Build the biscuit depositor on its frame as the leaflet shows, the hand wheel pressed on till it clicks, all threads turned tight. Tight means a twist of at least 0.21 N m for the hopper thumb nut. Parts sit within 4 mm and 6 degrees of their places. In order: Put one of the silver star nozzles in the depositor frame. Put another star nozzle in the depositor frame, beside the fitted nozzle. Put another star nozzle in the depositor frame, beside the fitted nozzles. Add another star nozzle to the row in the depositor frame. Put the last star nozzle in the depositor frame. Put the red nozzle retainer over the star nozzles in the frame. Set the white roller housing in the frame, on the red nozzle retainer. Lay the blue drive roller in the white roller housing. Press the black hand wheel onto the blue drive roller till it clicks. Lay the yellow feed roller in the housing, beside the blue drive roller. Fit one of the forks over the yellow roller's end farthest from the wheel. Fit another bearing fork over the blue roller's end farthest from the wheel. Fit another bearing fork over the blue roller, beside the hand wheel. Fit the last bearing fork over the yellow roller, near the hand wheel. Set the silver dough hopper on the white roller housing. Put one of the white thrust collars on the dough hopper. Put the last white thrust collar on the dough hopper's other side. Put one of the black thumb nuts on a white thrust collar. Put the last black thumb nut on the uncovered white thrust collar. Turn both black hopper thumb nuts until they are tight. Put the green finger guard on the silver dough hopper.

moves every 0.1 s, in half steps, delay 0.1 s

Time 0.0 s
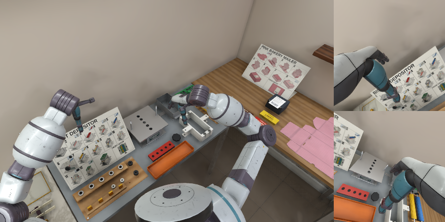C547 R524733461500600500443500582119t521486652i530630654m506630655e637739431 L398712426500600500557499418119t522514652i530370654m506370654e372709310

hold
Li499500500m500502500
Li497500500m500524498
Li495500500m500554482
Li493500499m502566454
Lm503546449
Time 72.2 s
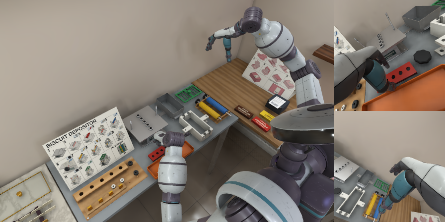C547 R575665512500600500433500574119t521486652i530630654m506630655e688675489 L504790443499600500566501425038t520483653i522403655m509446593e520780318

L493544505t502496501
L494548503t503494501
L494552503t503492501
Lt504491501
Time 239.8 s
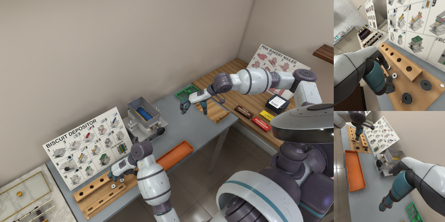C547 R555742474498600503401498512112t521491653i533622656m509625655e696687485 L453790391501600501589499545017t524468633i526415635m508446593e529785313

R593504485496530499500 L496514499
R577504489496524499500
R558504494496518499500
R532504498
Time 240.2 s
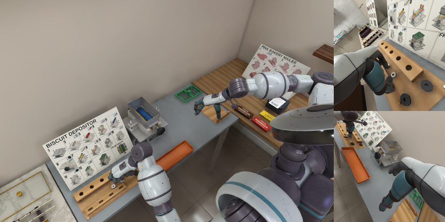C547 R572742471499600501405499530112t521491653i533622656m509625655e712683477 L452791391500600500589500545017t524468633i526415635m508446593e530785313

R512504500
R500500500500500498500
hold
hold
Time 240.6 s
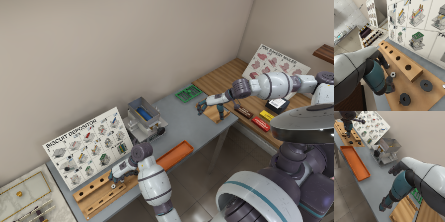C547 R573743471500600500405500531112t521491653i533622656m509625655e714683476 L452791391500600500589500545017t524468633i526415635m508446593e530785313

L498510500
L496524503498500500500
L496532503
L496530503
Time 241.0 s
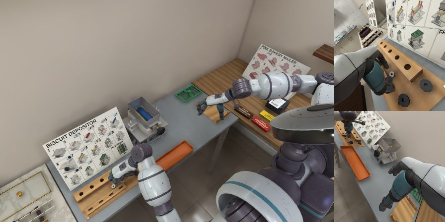C547 R573743471500600500405500531112t521491653i533623656m509625655e713683476 L452795391500600499589500545017t524468633i526415635m508446593e530785313

L498528500
L502524498
L502516498
L500506500
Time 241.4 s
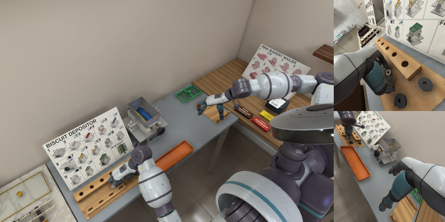C547 R573743471500600500405500531112t521491653i533623656m509625655e713683476 L452800391500600499589500545017t524468633i526415635m508446593e532786312

hold
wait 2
Lt500496500i500504500
L500500500t500495500i500505500
hold
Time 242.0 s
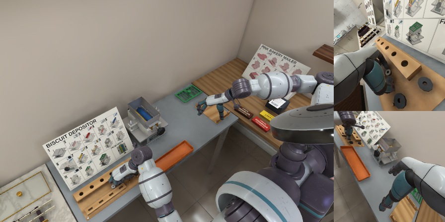C547 R573743471500600500405500531112t521491653i533623656m509625655e713683476 L452801391500600499589500545016t524467633i526416635m508446593e532786312

Li501505500
Lt500499500i501505500
Lt500499500i501505500
Lt500498500i500505500
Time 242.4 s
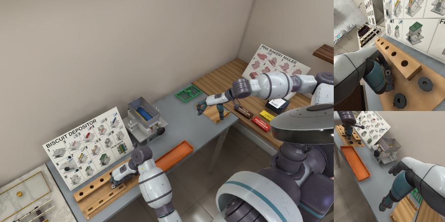C547 R573743471500600500405500531112t521491653i533623656m509625655e713683476 L452801391500600499589500545008t524463633i527423635m508446593e532786312

Lt500501500i500501500
Lt500499499i500502499m501500498
Lt501496498i501503498m501501496
hold
